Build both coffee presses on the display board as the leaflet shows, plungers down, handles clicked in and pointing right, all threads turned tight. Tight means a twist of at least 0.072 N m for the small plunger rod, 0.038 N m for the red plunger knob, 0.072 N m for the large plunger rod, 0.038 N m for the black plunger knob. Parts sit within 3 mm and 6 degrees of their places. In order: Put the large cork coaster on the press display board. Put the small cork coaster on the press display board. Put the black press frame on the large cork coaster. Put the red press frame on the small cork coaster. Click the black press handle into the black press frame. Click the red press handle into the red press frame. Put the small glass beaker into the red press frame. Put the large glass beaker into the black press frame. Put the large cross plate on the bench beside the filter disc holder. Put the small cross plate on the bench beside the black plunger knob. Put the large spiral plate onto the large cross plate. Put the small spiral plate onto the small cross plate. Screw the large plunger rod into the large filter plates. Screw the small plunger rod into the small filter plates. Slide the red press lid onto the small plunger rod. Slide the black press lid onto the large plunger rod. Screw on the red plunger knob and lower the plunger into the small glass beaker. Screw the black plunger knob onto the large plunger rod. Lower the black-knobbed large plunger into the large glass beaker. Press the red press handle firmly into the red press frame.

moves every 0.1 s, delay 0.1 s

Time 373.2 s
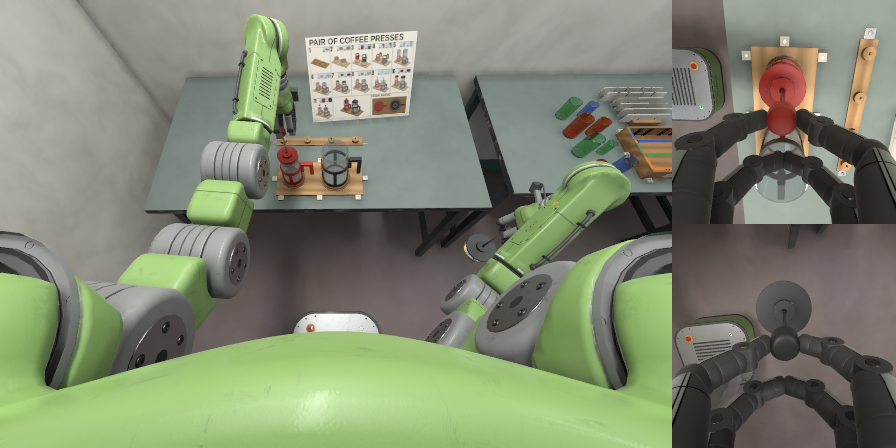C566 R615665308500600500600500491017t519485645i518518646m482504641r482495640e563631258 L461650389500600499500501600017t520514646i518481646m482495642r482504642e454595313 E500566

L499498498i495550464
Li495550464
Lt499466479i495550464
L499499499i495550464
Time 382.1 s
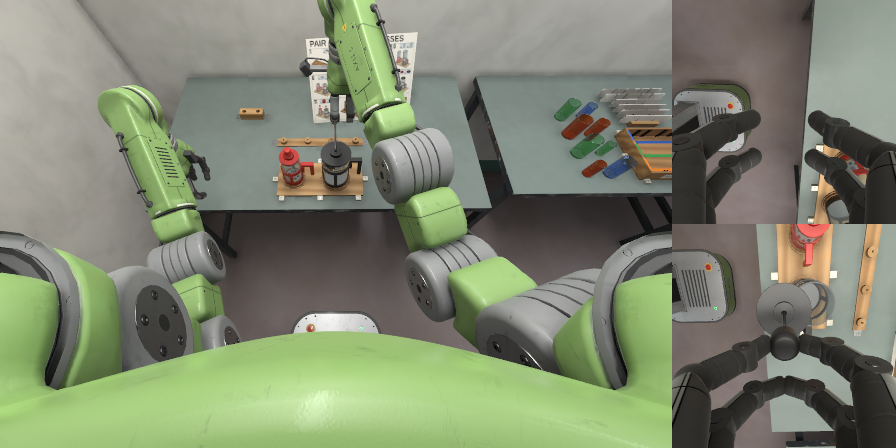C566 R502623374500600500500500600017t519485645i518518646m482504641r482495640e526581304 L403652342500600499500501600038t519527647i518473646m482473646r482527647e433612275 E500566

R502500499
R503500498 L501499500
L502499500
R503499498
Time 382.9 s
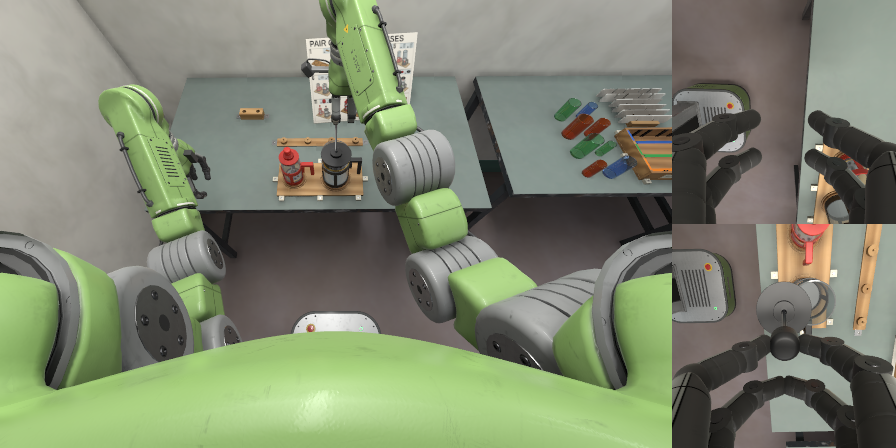C566 R503623374500600500500500600017t519485645i518518646m482504641r482495640e526582303 L404653343500600499500501600038t519527647i518473646m482473646r482527647e433612275 E500566

R500499503504500500500
R500500508509500500500
R500500512513500500500
R501501512514500500500
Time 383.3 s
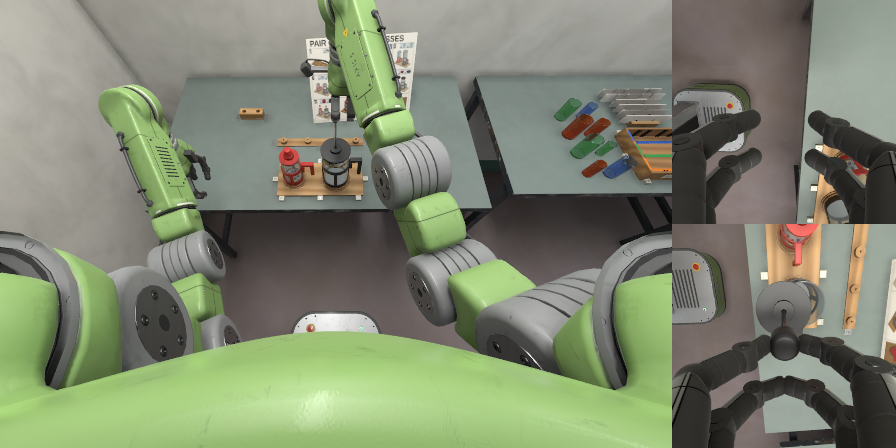C566 R502623377500600508500492600017t519485645i518518646m482504641r482495640e526584303 L404653343500600499500501600038t519527647i518473646m482473646r482527647e434612275 E500566

R501503507511500500500
R501507501507500500500
R500507498
R501507498
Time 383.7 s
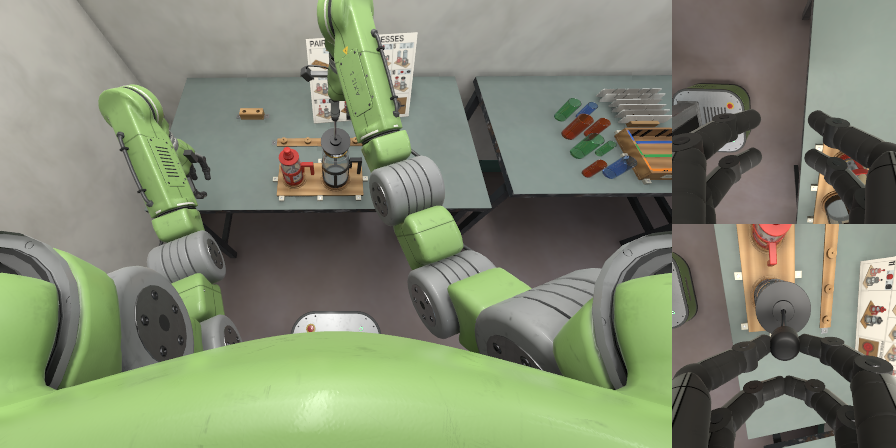C566 R502626380500598521500479598017t519485645i518518646m482504641r482495640e526592300 L404653343500600499500501600038t519527647i518473646m482473646r482527647e433612275 E500566

R501506499501500500500
R502506498
R501505497
R501505496
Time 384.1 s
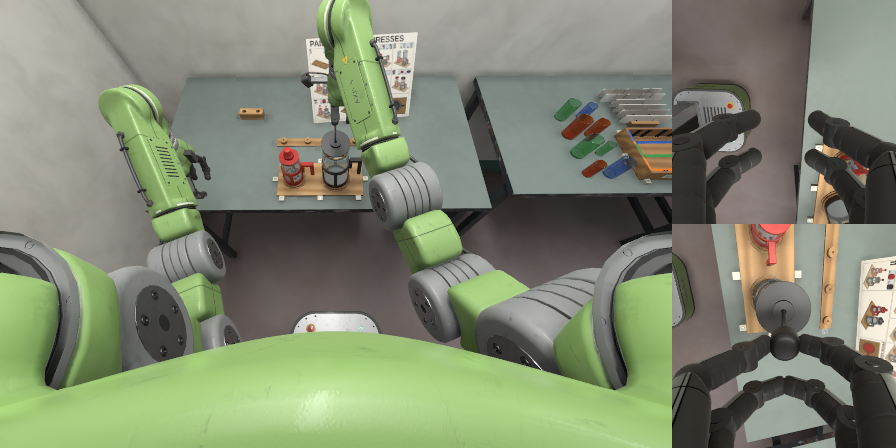C566 R502629380501598522500478598017t519485645i518518646m482504641r482495640e526595299 L404653343500600499500501600038t519527647i518473646m482473646r482527647e433612275 E500566

R501504495
R502503495
R502503497
R501505499499500500500
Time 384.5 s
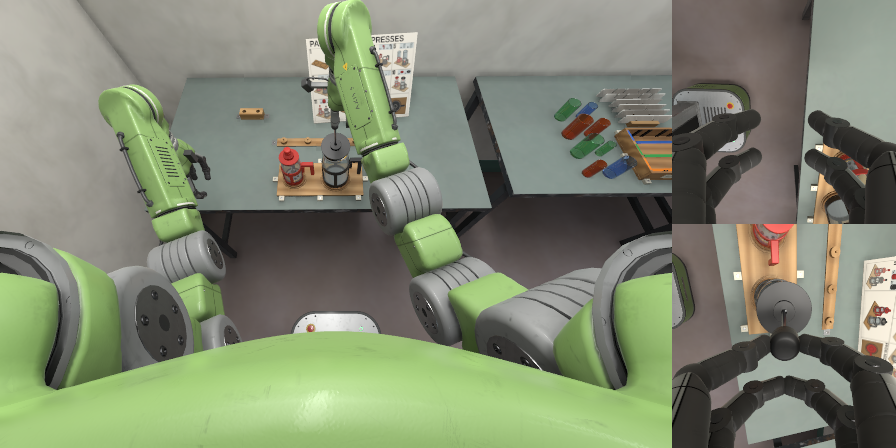C566 R502630379500598522500478598017t519485645i518518646m482504641r482495640e526597297 L404653343500600499500501600038t519527647i518473646m482473646r482527647e433612275 E500566

R501504507495500500500
R501501514491500501500
R501500518490500501500
R501500517490499500500
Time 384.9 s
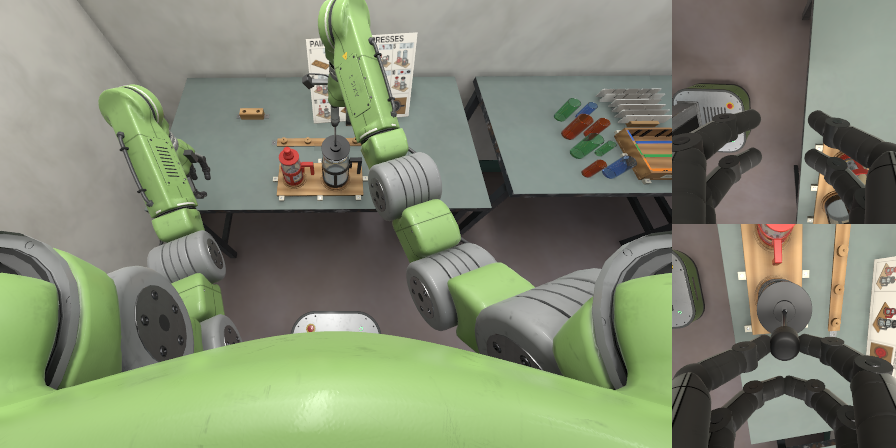C566 R502632383500599513500487599017t519485645i518517646m482504641r482495640e526594303 L404653343500600499500501600038t519527647i518473646m482473646r482527647e433612275 E500566

R501501514491500500500
R501500510493500500500
R501499504
R502498500499500501500
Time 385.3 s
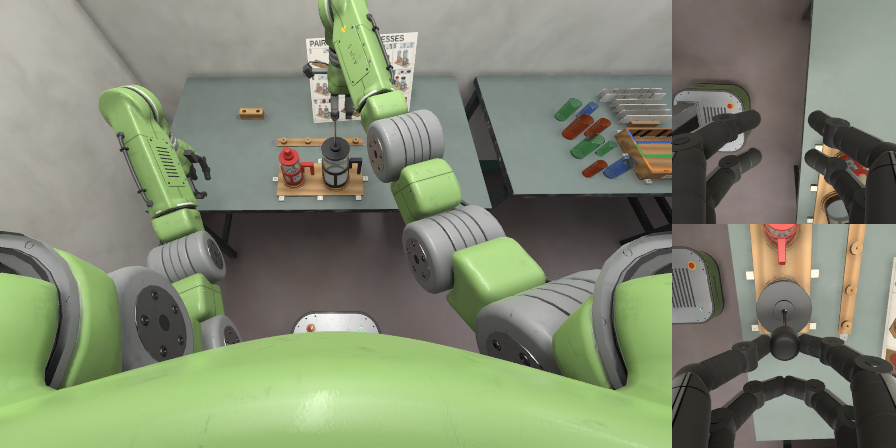C567 R502633388501600501500499600017t519485645i518518646m482504641r482495640e524582313 L404653342500600499500501600038t519527647i518473646m482473646r482527647e434612274 E500566

hold
hold
hold
hold
R500508499501500500500
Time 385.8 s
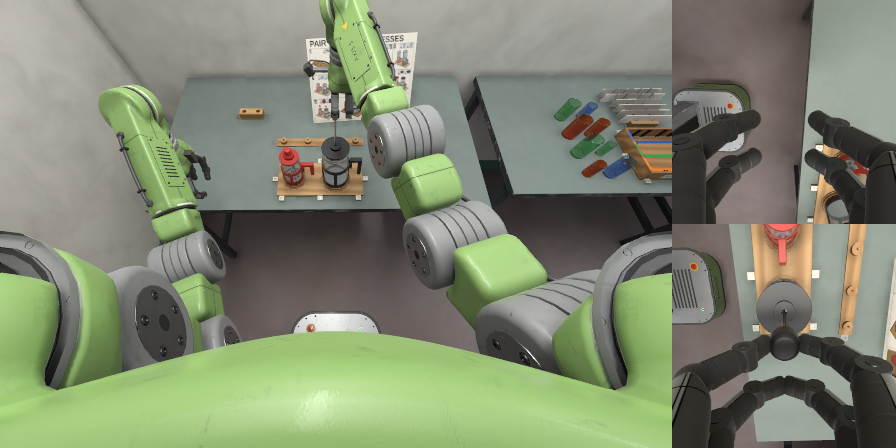C566 R502633389500600500500500600017t519485645i518518646m482504641r482495640e524581315 L404653343500600499500501600038t519527647i518473646m482473646r482527647e433612275 E500566

R499517499
R500522497
R501521497
R503522497
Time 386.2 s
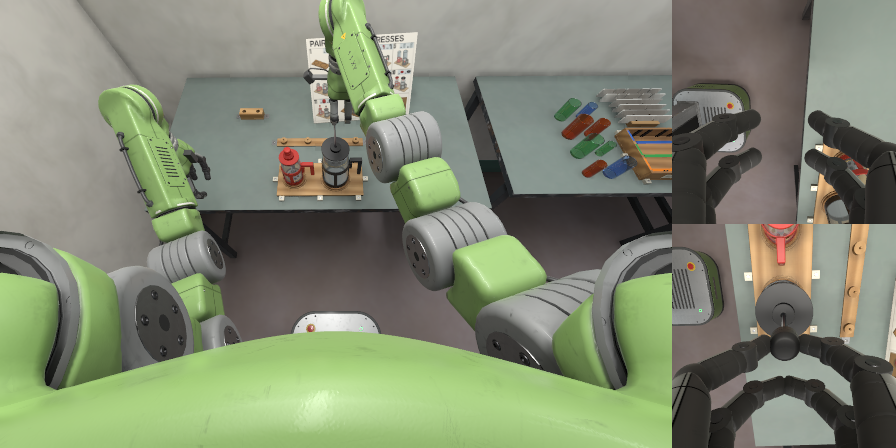C566 R502639389500600501500499600017t519485645i518518646m482504641r482495640e524584314 L404653342500600499500501600038t519527647i518473646m482473646r482527647e434612275 E500566

R503522498
R502522499
R501522500
R500522499
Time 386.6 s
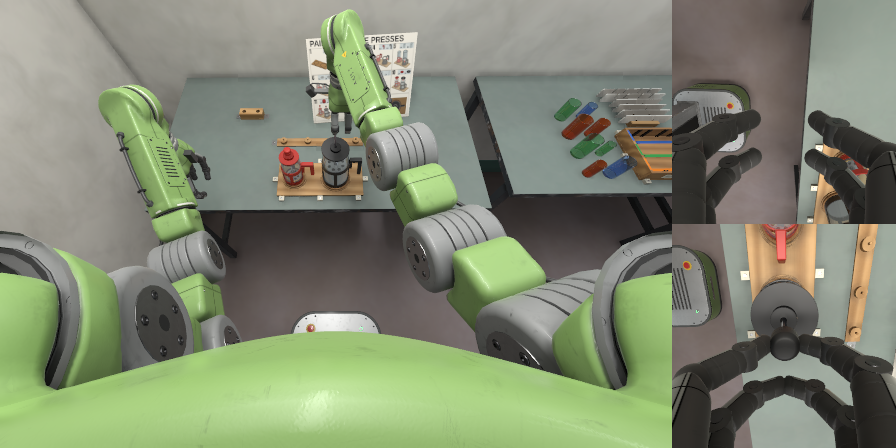C566 R502649389500600501500499600017t519485645i518518646m482504641r482495640e525589314 L404653342500600499500501600038t519527647i518473646m482473646r482527647e433612275 E500566

R500521498e499511502
R500521497t499537477i501447455e499512501
R501521497e500509500
R501516498i501447455e500502501
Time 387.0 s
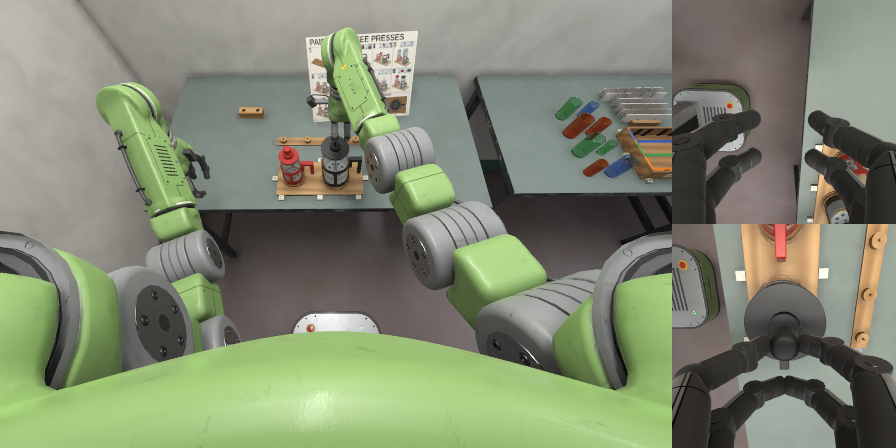C566 R502657389500600501500499600017t518485645i518517646m482504641r482495640e524592314 L404651342500600499500501600038t519527647i518473646m482473646r482527647e433611275 E500566

R502512498t501537476i501447454
R502507498
R502503498
R501501498
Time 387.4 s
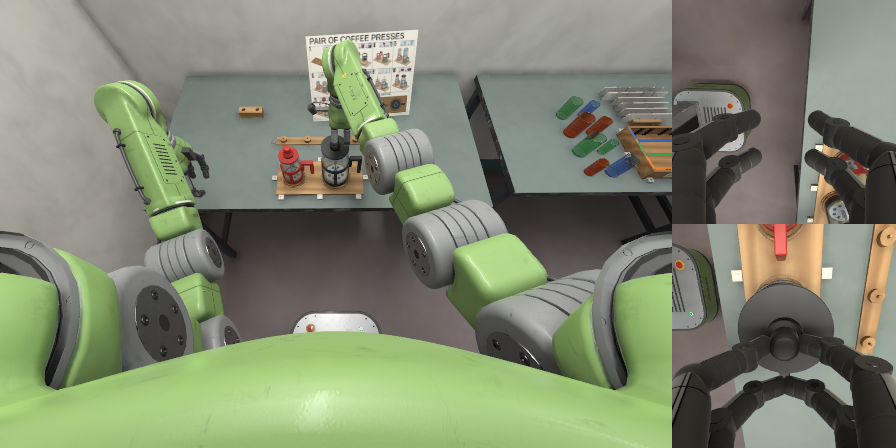C566 R502662389500600501500499600017t518484645i518517646m482504641r482495640e524592314 L404650342500600499500501600038t519527647i518473646m482473646r482527647e433610275 E500566

R501500498
hold
hold
R503498496e501510499
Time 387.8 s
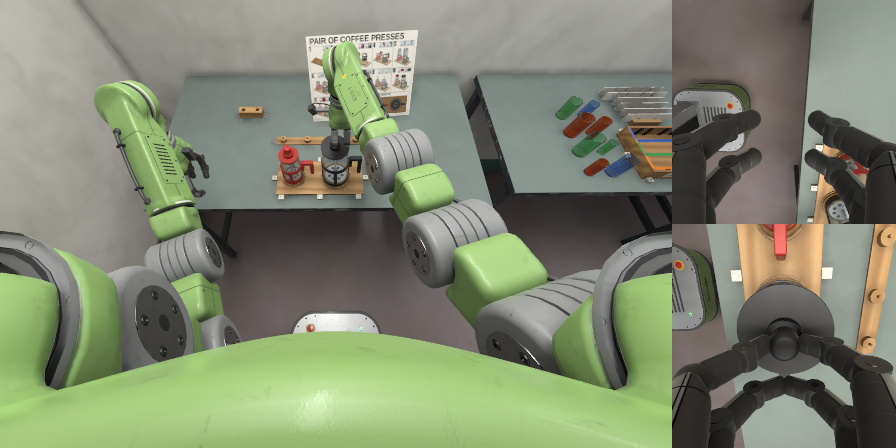C566 R502662389500600501500499600017t519484645i518517646m482504641r482495640e524592314 L404650343500600499500501600038t519527647i518473646m482473646r482527647e433610275 E500566

R504497495
R504497495
hold
hold
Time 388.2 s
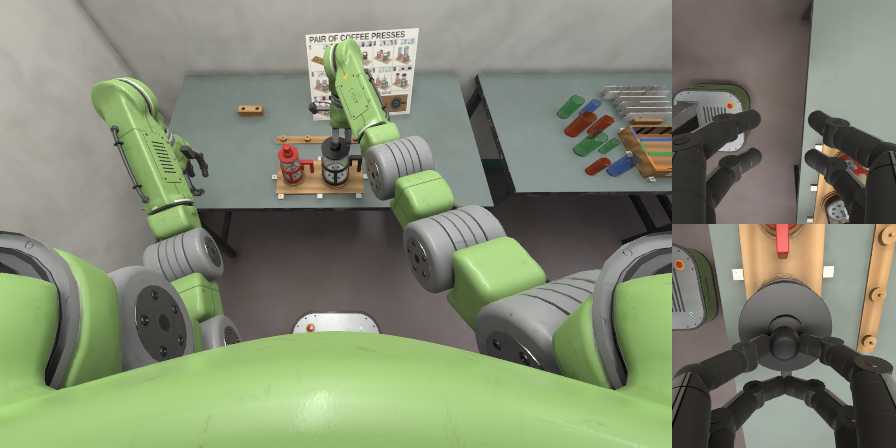C566 R503661388500600501500499600017t519484645i518517646m482504641r482495640e525595312 L404649342500600499500501600038t519527647i518473646m482473646r482527647e433609275 E500566

hold
R500499500
R499499501
R499500500
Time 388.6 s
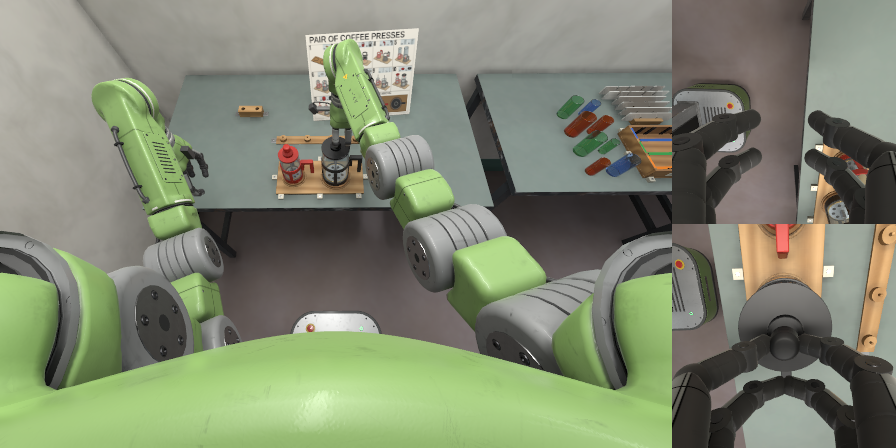C566 R502661388500600501500499600017t519484645i518517646m482504641r482495640e525595313 L404649342500600499500501600038t519527647i518473646m482473646r482527647e433610275 E500566

R500501499
hold
hold
hold
hold
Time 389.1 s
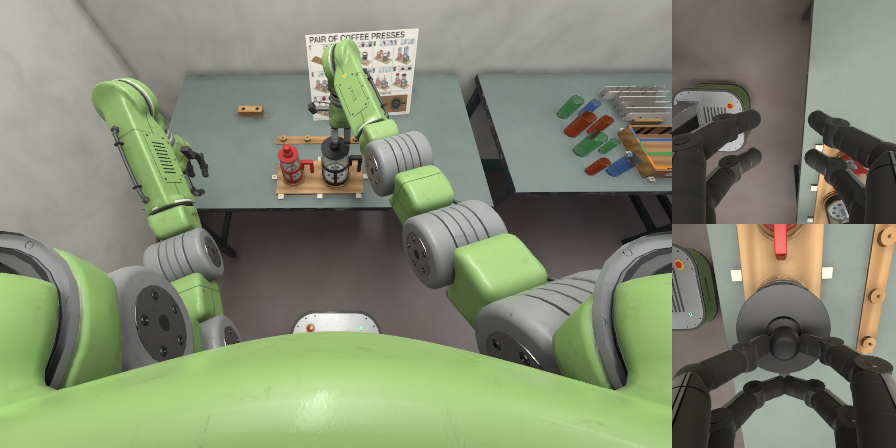C566 R502661389500600501500499600017t519484645i518517646m482504641r482495640e525593314 L404649343500600499500501600038t519527647i518473646m482473646r482527647e433610275 E500566

hold
R502499497
hold
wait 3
Rt500521491i501467483m500478487r500522487
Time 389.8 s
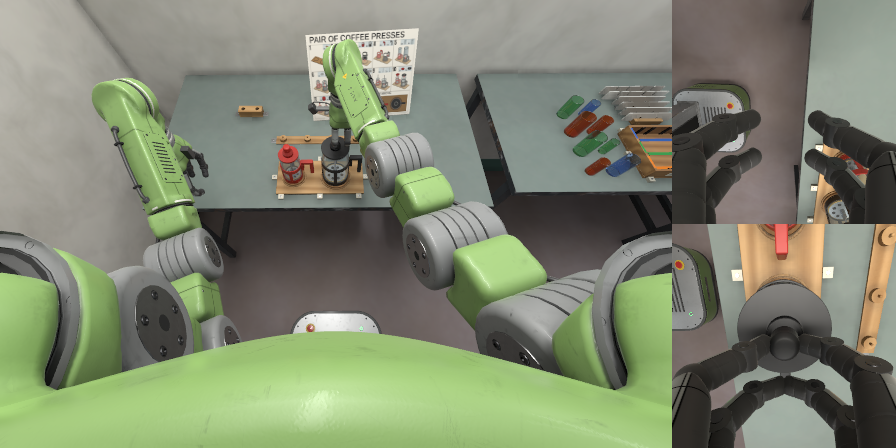C566 R502661389500600501500499600018t519484646i518518646m482505641r482495641e525594313 L404649343500600499500501600038t519527647i518473646m482473646r482527647e433610275 E500566

Rt500500501i500499500m500499500r500501500
Rt500499500i500501500m500501500r500499500
Rt500499499
Rt500499499i500500499m500501499r500499499
R501500498t500498500i500501500m500501500r500499500
Rt500491500i500508500m500513502r500488502
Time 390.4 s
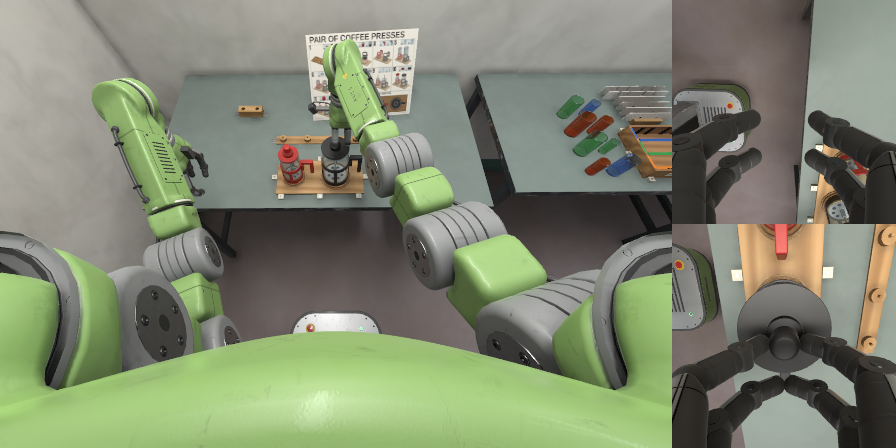C566 R502661389500600501500499600023t519481646i518520646m482507642r482493641e525594313 L404649343500600499500501600038t519527647i518473646m482473646r482527647e433610275 E500566

Rt500490501i500509501m500516504r500485504
Rt500494501i500506500m500515504r500485504
Ri500501500m500509502r500490503
Rt500501500m500505501
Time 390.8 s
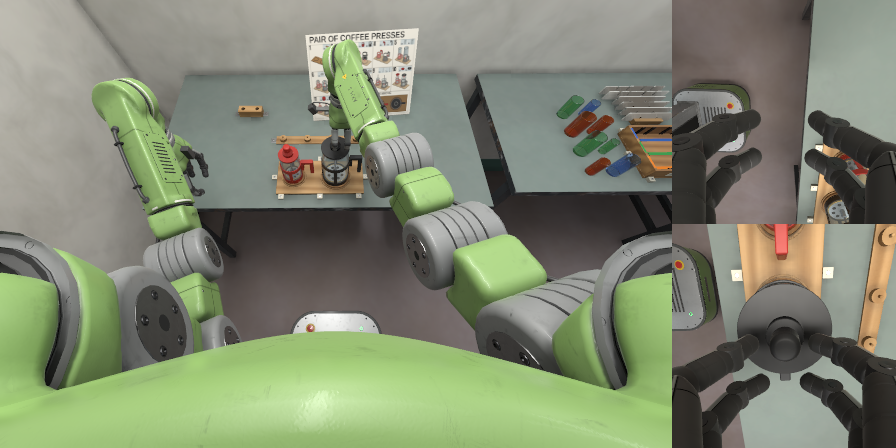C566 R502661388500600501500499600040t519472647i518528646m482523646r482478645e525594313 L404649343500600499500501600038t519527647i518473646m482473646r482527647e433610275 E500566

Rm500503501r500497501
hold
R501498498
Rr500499500
hold
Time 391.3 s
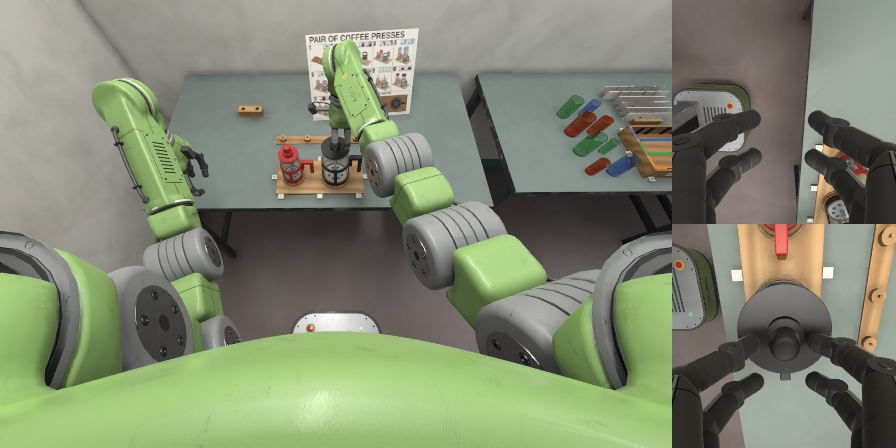C566 R502661388500600501500499600038t519473647i518527646m482527647r482474647e525594313 L404649343500600499500501600038t519527647i518473646m482473646r482527647e433610275 E500566

R502495498
R502488498
R499479498
R494474498
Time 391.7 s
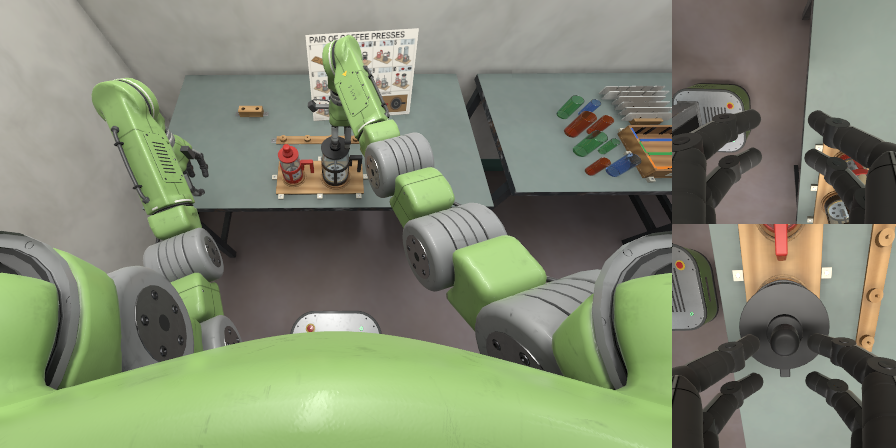C566 R502658388500600501500499600038t519473646i518527646m482527647r482473647e525594313 L404649342500600499500501600038t519527647i518473646m482473646r482527647e433610275 E500566

R487474498
R482479498
R483486497
R491494497
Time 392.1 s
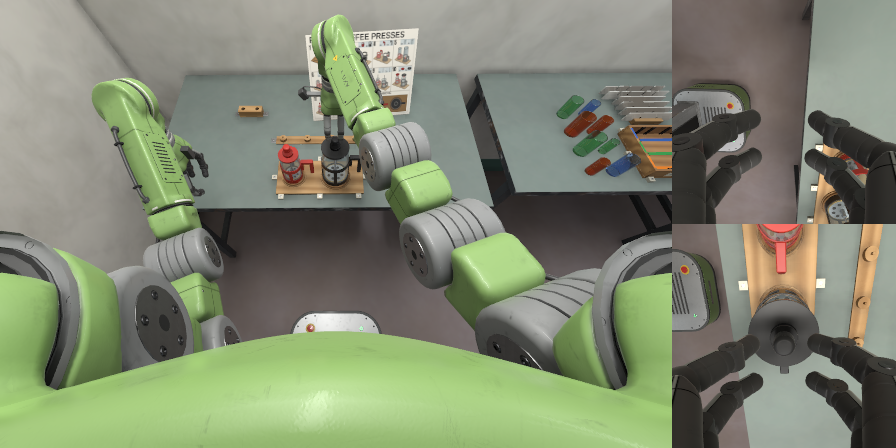C566 R496649389500600501500499600038t519473646i518527646m482527647r482473647e522589314 L404649343500600499500501600038t519527647i518473646m482473646r482527647e433610275 E500566

hold
hold
hold
hold
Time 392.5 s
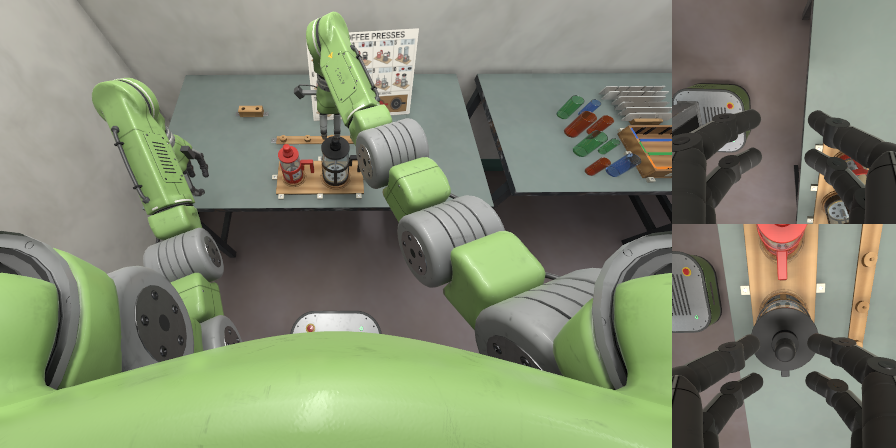C566 R494648388500600501500499600038t519473646i518527646m482527647r482473647e521587314 L404649343500600499500501600038t519527647i518473646m482473646r482527647e433610275 E500566

B501500500
B507500500
B518500499
B528501499
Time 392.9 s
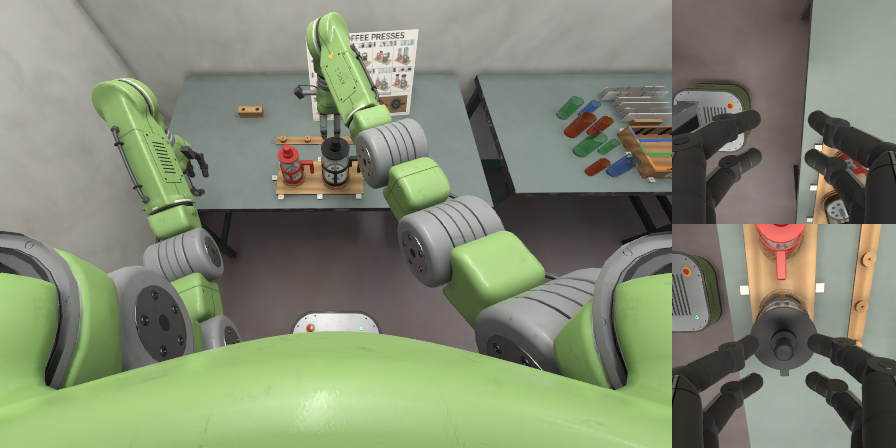C566 R494648389500600502500498600038t519473646i518527646m482527647r482473647e521588315 L404649343500600500500500600038t519527647i518473646m482473646r482527647e433610276 E500566

B531501499
B526500499
B514500499
hold
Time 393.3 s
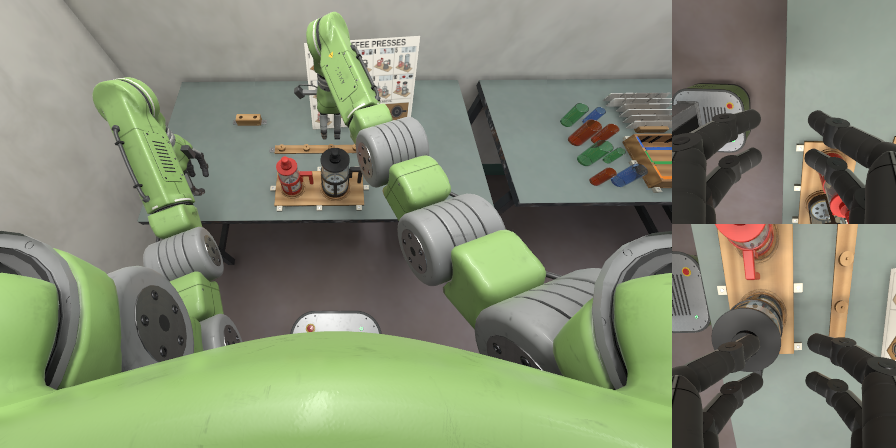C567 R495650388500600500500500600038t519473646i518527646m482527647r482473647e521587311 L404650342500600499500501600038t519527647i518473646m482473646r482527647e433609272 E500566

hold
hold
hold
hold
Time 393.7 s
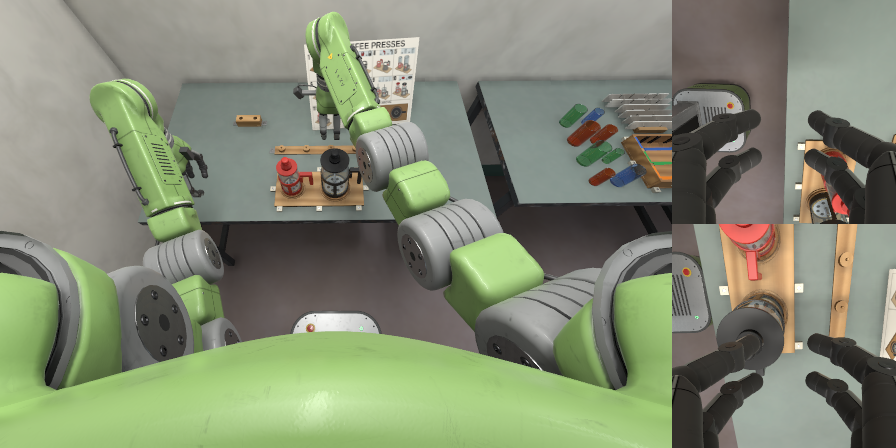C566 R494647389500600502500498600038t519473646i518527646m482527647r482473647e521589316 L404648343500600500500500600038t519527647i518473646m482473646r482527647e434610276 E500566

hold
hold
hold
hold
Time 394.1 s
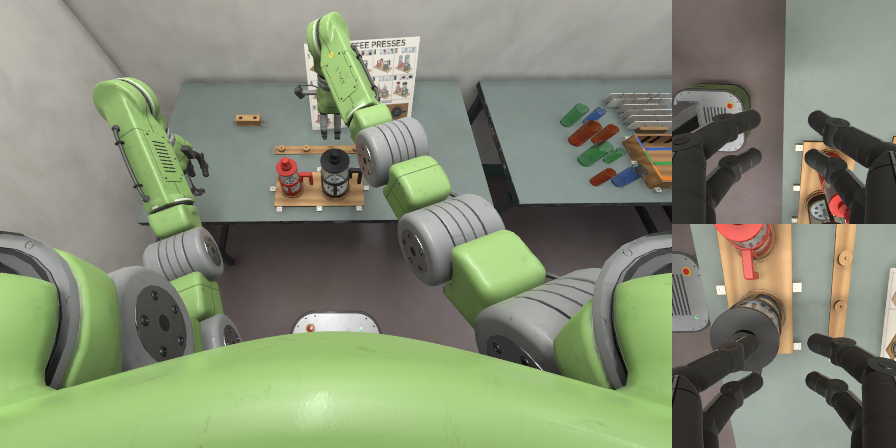C567 R495649388500600501500499600038t519473646i518527646m482527647r482473647e521587313 L404650342500600499500501600038t519527647i518473646m482473646r482527647e433609274 E500566

hold
R516497489 L516500506r500499500
R532499484 L532504520t500494498i500509498m500508498r500491498
R549502478 L548507531t500498500i500502500m500501500r500498500
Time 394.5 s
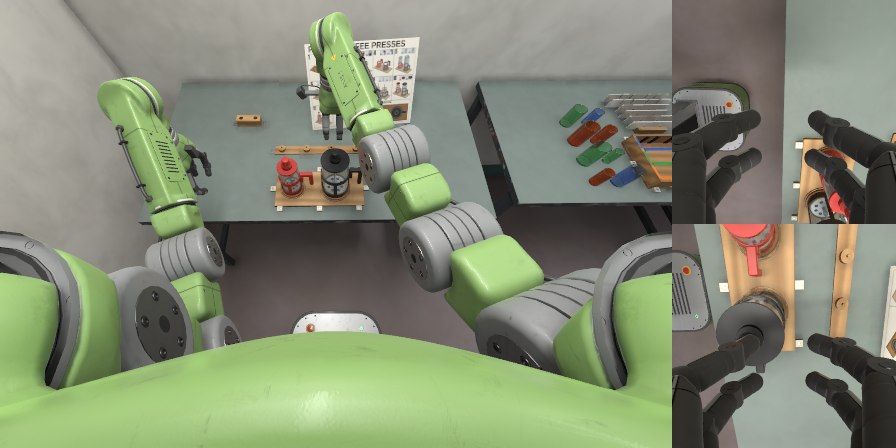C566 R498648387500600502500498600038t519473646i518527646m482527647r482473647e522589314 L408650345501600500500500600037t519527646i518473646m482473646r482526647e435610276 E500566

R557501475 L556507535t500494499i500508498m500508499r500492498
R561501471 L560507536t500502501i500497501m500498501r500503501
R560499469e517513485 L559506535i500497501m500498501e519498526
R560499468 L558506534502499500500e521496527
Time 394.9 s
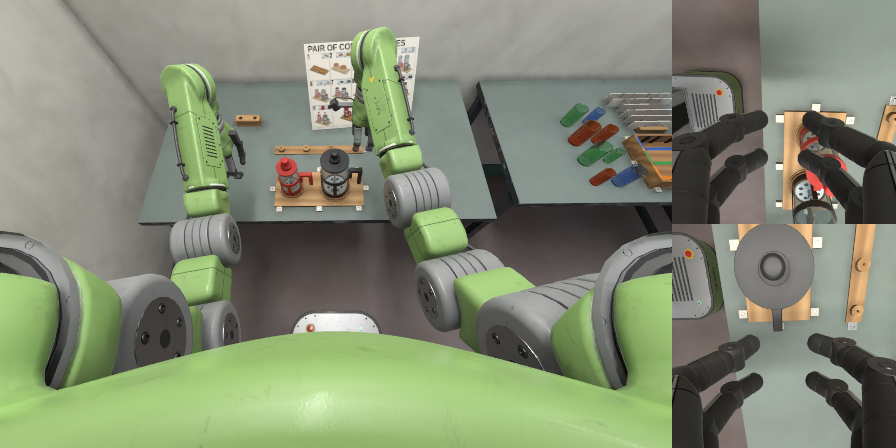C567 R520648376499600502500498600038t519473646i518527646m482527647r482473647e533603302 L429653359500600498500502600029t519523646i518478646m482478646r482522646e440611284 E500566

R560499468 L556507534
R560501469 L548507529
R560500471 L538504523
R560500471 L522502513
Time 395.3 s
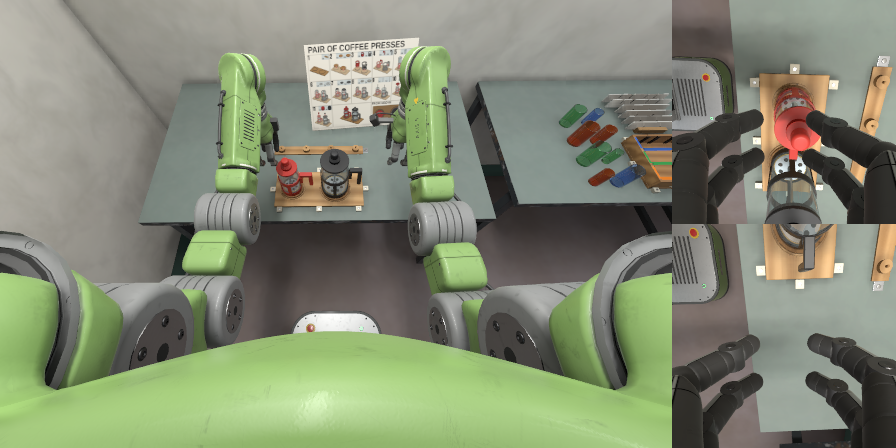C566 R544649364499600502500498600038t519473646i518527646m482527647r482473647e544609290 L451657372500600499499501600034t519525646i518475646m482475646r482525647e448610296 E500566

R559500470
R559499469
R559500468
R558499469
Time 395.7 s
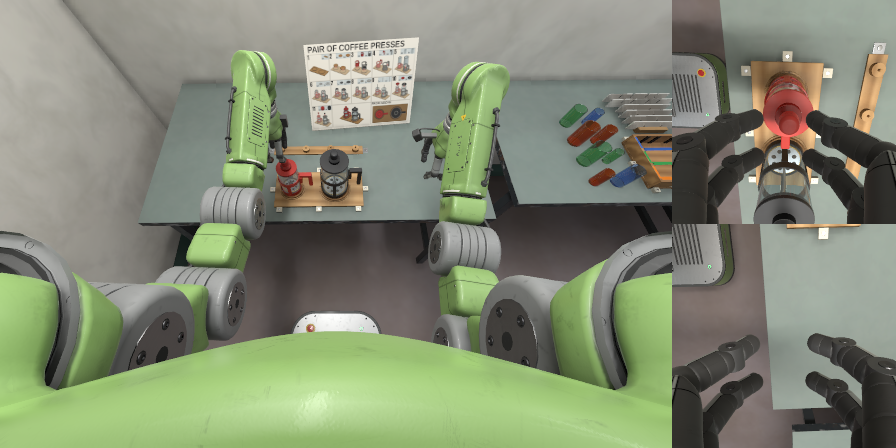C566 R567649352499600502500498600038t519473646i518527646m482527647r482473647e553611280 L454657374500600500499500600034t519525646i518475646m482475646r482525647e450609298 E500566

R557500471
R549500476
R537501482
R521499489499500499500
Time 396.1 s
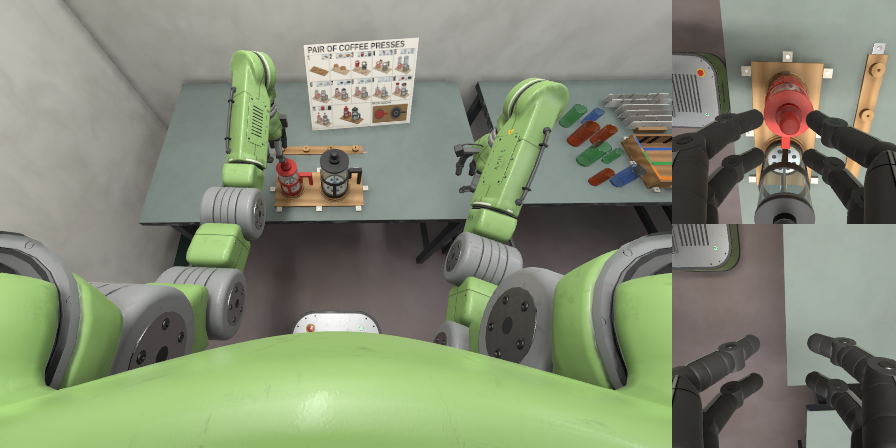C566 R589649342499600502500498600038t519473646i518527646m482527647r482473647e559611273 L454657375500600500499500600034t519525646i518475646m482475646r482525647e450609299 E500566

R507499495
hold
hold
hold
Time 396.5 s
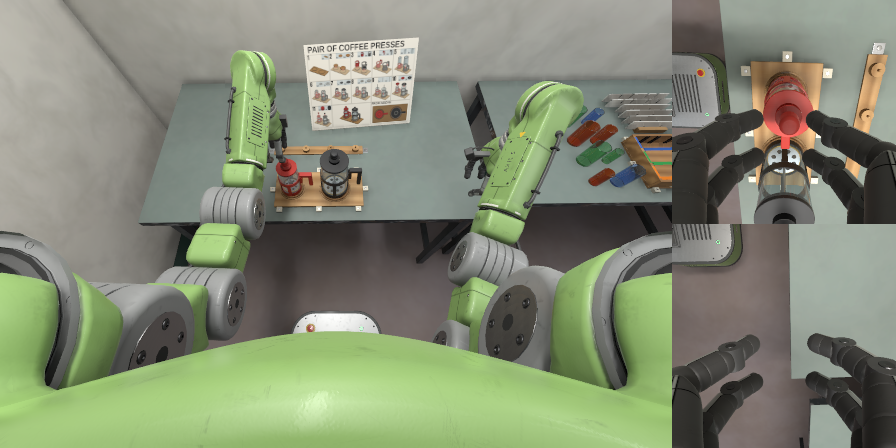C566 R592649340500600501500499600038t519473646i518527646m482527647r482473647e561610273 L454657375500600500499500600034t519525646i518475646m482475646r482525647e450609298 E500566

hold
R498499500 L499499499
hold
hold
hold
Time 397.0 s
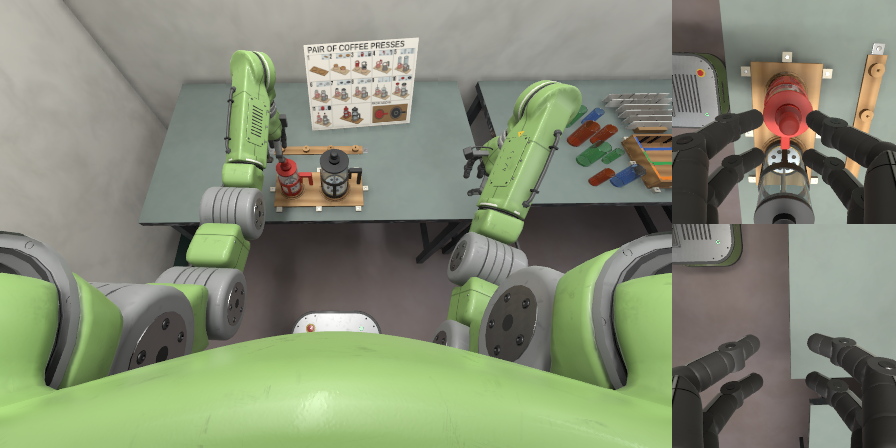C566 R592649340500600501500499600038t519473646i518527646m482527647r482473647e561610273 L454657375500600500499500600034t519525646i518475646m482475646r482525647e450609299 E500566

L513504499500501501500e507506504
L528508500500501503500e515506504
L539512501500501504500
L541511502501501504500
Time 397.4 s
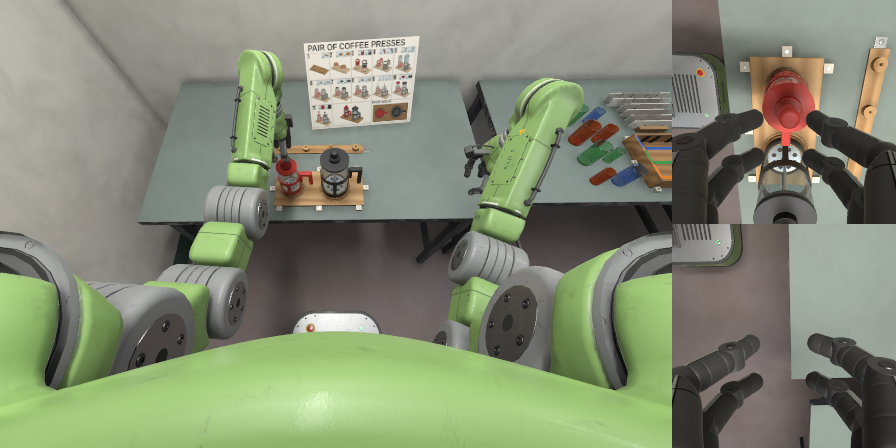C566 R592647340500600501500499600038t519473646i518527646m482527647r482473647e561609273 L459657375498600500500500600034t519525646i518475646m482475646r482525647e453609299 E500566

L538515501500501503500
L530516501500501502500
L517523500
L506529499
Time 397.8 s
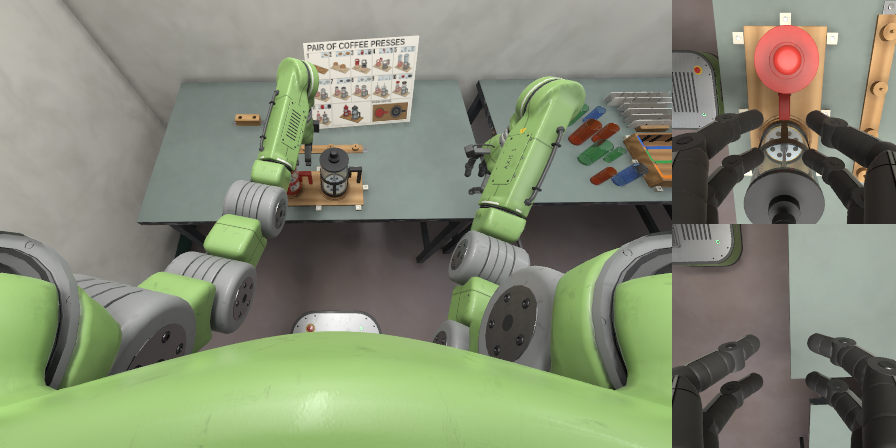C566 R591647340500600501500499600038t519473646i518527646m482527647r482473647e560609273 L474663376493600500501500600034t519525646i518475646m482475646r482525647e460610301 E500566

L499533498
L498533498
L498533498501500500500
L499531499
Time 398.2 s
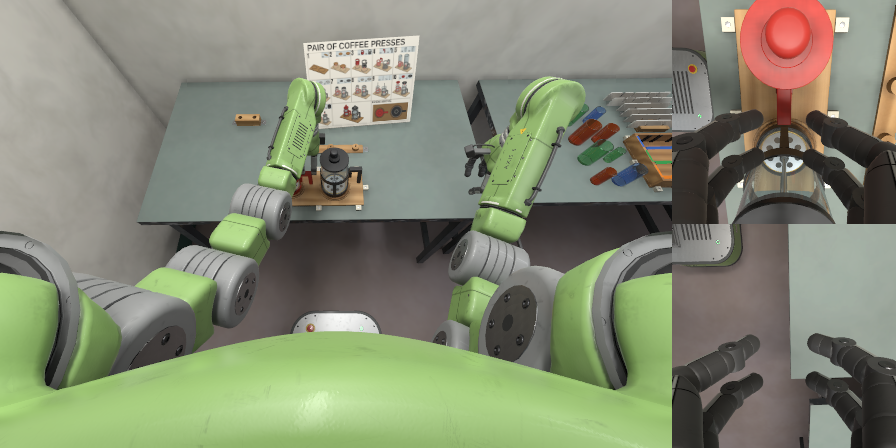C566 R592647340500600501500499600038t519473646i518527646m482527647r482473647e561609273 L476676376493600499501501600034t519525646i518475646m482475646r482525647e462613301 E500566

L499523499
L499514499
L499506498
hold
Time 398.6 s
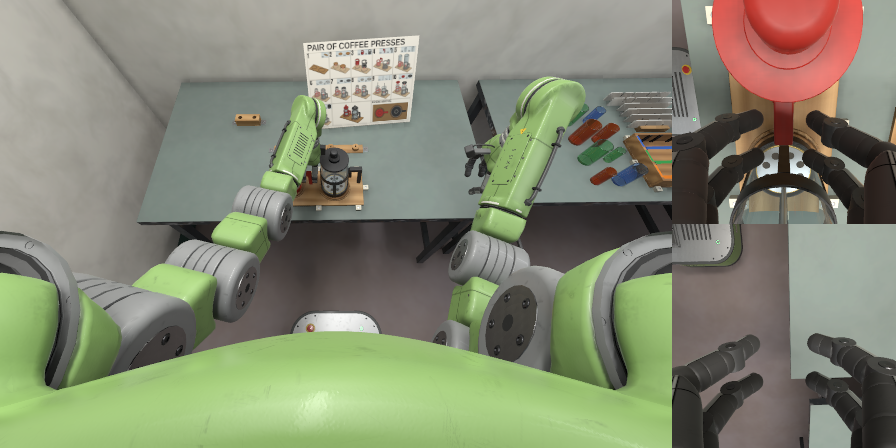C566 R592647340500600501500499600038t519473646i518527646m482527647r482473647e561609273 L476687376493600500501500600034t519525646i518475646m482475646r482525647e462615301 E500566

L499499499
Lt500497500i500503500m500502500r500497500
Lt500495500i500505500m500505500r500495500
Lr500495500
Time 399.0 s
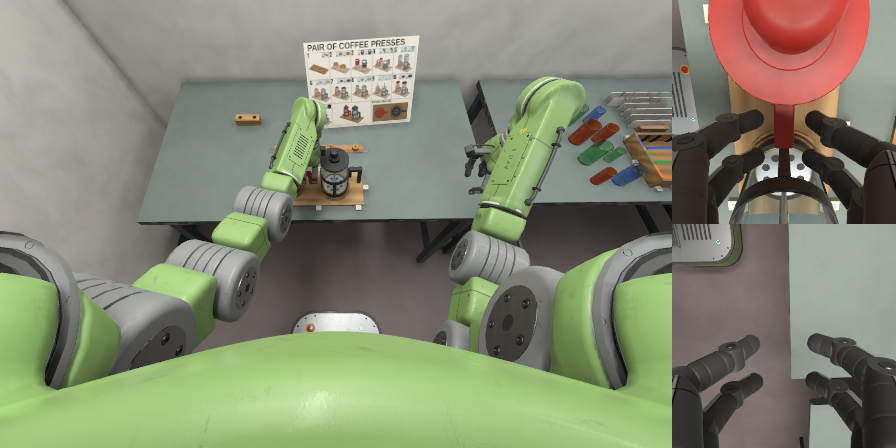C566 R592647340500600501500499600038t519473646i518527646m482527647r482473647e561609273 L476687376493600500501500600031t519523646i518476646m482476646r482523647e462615301 E500566

Lt500495500i500505500m500505500r500495500
Lt500495500i500505500m500505500r500495500
Lt500495500i500505500m500505500r500495500
Lt500495500i500505500m500505500r500495500
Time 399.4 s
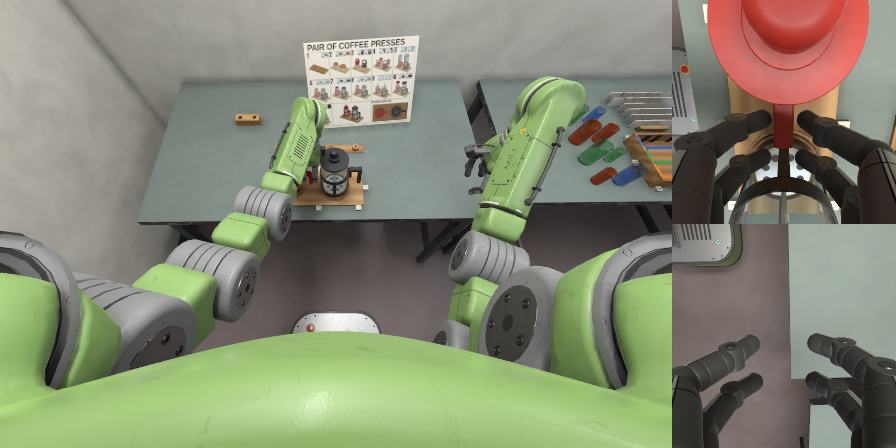C566 R592647340500600501500499600038t519473646i518527646m482527647r482473647e561609273 L476687376493600500501500600019t519517646i518482647m482482646r482517647e462615301 E500566

Lt500495500i500505500m500505500r500495500
R499499499 Lt500498500i500501500m500505500r500495500
Lt500501500m500505500r500495500
Lm500505500r500495500
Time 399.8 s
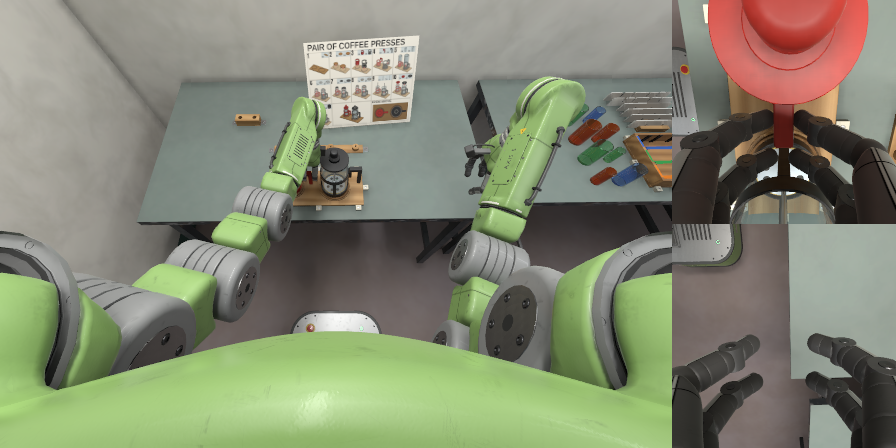C566 R592647340500600501500499600038t519473646i518527646m482527647r482473647e561609273 L476687376493600500501500600014t519514647i518484647m482488647r482511647e462615301 E500566

Lm500505500r500495500
Lm500505500r500495500
Lt500495498i500507497m500506497r500494497
Lt500484493i500522490m500520489r500480488
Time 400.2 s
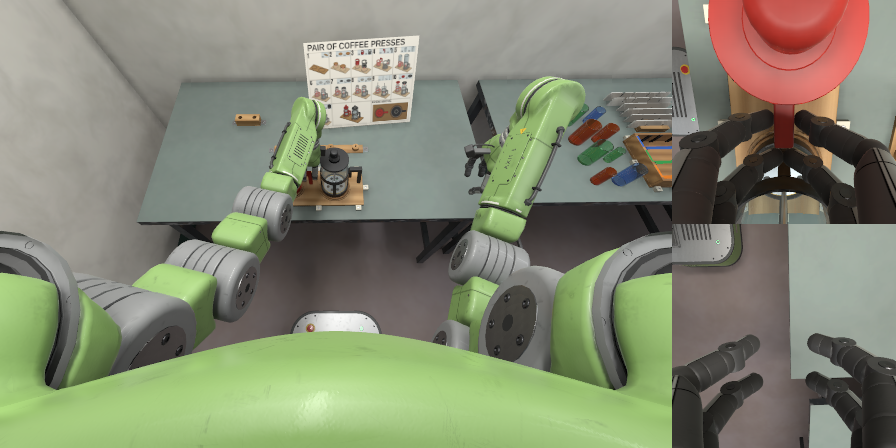C566 R592647340500600501500499600038t519473646i518527646m482527647r482473647e561609273 L476687376493600500501500600015t519515647i518484647m482493647r482507647e462615301 E500566

Lt500475487i500534480m500531478r500468478
Lt500473485i500537477m500534475r500465475
Li500537477m500534476
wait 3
L501499499
L501499500500501500500
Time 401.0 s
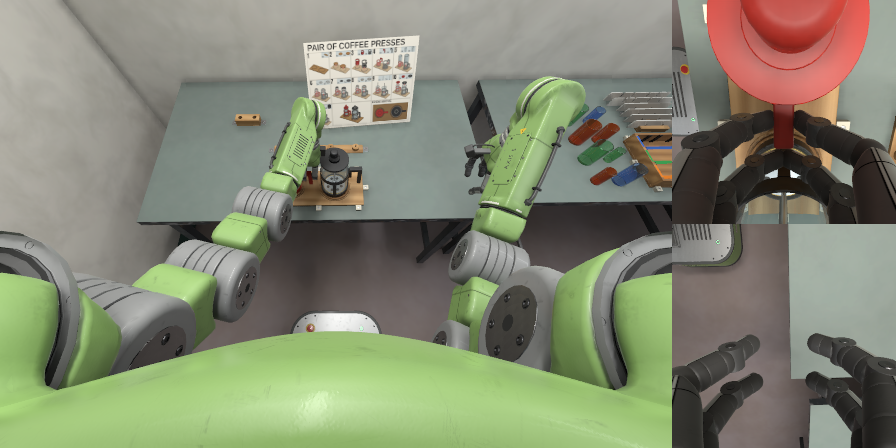C566 R592647340500600501500499600038t519473646i518527646m482527647r482473647e561609273 L476687376493600500501500600009t519512646i518487646m482495645r482504645e462615301 E500566

L501498499
L500498499
hold
hold
Lt499480490i500529484m500526484r500473483
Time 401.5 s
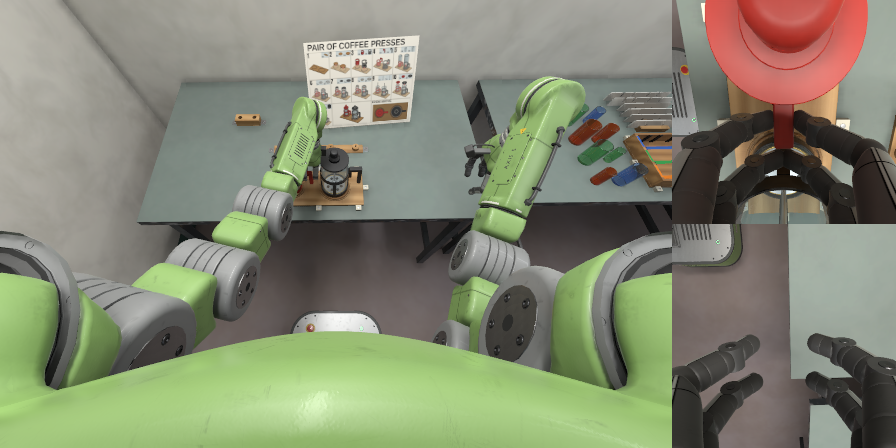C566 R592647340500600501500499600038t519473646i518527646m482527647r482473647e561609273 L476687376493600500502500600010t519512646i518486646m482495645r482505645e462615301 E500566

Lt500493497i500511496m500510495r500490495
Lt500501500i500499500m500499500r500501500
Lt500501500r500501500
Lt500501500i500499500m500499500r500501500
Lt500502500i500499500m500499500r500501500
Lt500506500i500495500m500493500r500507500
Lt500511500i500487500m500484501r500516501
Lt500509500i500490500r500516501
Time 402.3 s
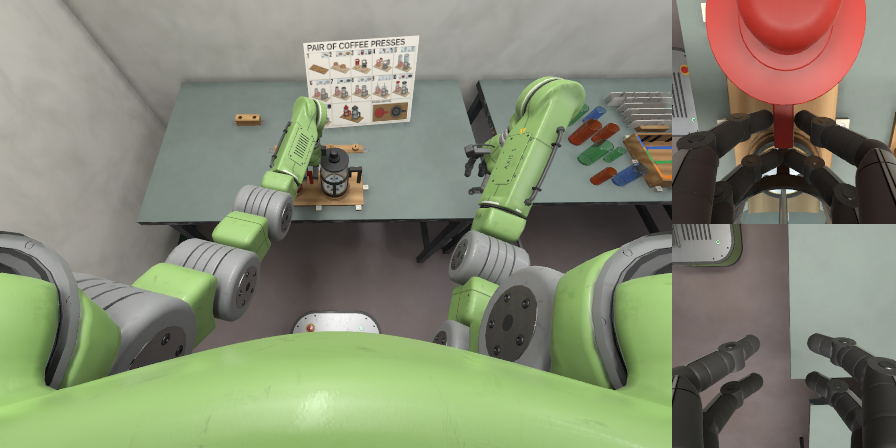C566 R592647340500600501500499600038t519473646i518527646m482527647r482473647e561609273 L476687376493600500502500600018t519517646i518483646m482491645r482509646e462615301 E500566

Lt500504500i500495500
Li500501500m500495500
hold
Li500501500r500501500
